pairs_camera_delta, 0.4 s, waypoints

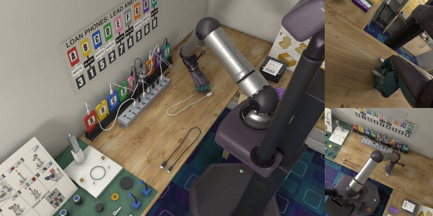R 217 -100 1624, 0 65 76, 69 55 -47, 1, tips 18 34 106, 19 57 107, 7 44 70, -10 40 62, -21 39 56. Base. Camera 1168, 0 -65 -76

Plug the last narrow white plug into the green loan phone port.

position x=+0 y=-17 z=-20 grip=-1 thumb thumb_x=+0 thumb_y=+7 thumb_z=-3 index index_x=+1 index_y=-6 index_z=-3 middle middle_x=+0 middle_y=+0 middle_z=-4 ring ring_x=+0 ring_y=+0 ring_z=-4 little little_x=+0 little_y=+0 little_z=-3
